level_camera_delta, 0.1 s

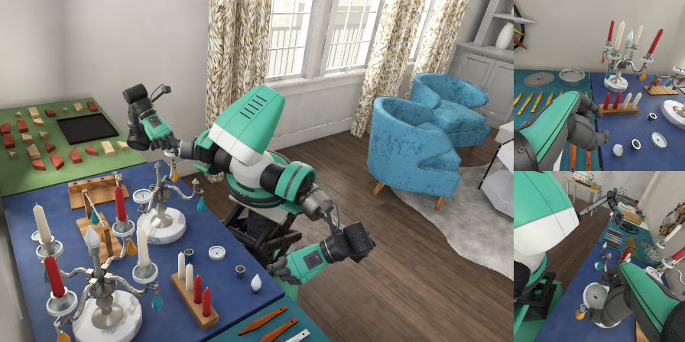R -245 626 1118, 27 95 17, 59 -2 -81, 33, tips 14 14 124, 14 79 126, 7 45 63, -10 43 56, -22 42 51. L 115 689 665, -49 72 49, 71 0 70, 14, tips 15 -26 124, 16 -68 126, 6 -43 74, -10 -40 66, -21 -39 59. Base. Camera 891, 5 52 85, 100 -9 0

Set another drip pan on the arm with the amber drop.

R499502500500500500485t501518497i502481497m500500500r500500500l501500500 L500500500500500500501t500500500i500500500m499500500r500500500l500500500 B500500500
